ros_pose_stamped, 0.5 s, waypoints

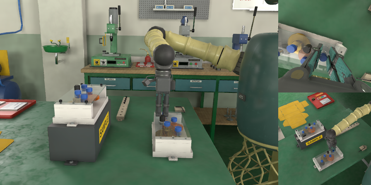R 580 73 947, -1 0 -100, -12 -99 0, 23. Base. Camera 761 1029 1271, -9 -97 -25, -100 8 2
pose: {position: {x: 0.5798, y: 0.0726, z: 0.9469}, orientation: {x: 0.998, y: -0.061, z: -0.003, w: 0.001}}
gripper: {position: 0.0229}
base: {forward: 0.0000, left: 0.0000, turn_left: 0.000}

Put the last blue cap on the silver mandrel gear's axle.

pose: {position: {x: 0.5796, y: 0.0731, z: 0.9436}, orientation: {x: 0.998, y: -0.061, z: -0.002, w: 0.001}}
gripper: {position: 0.0136}
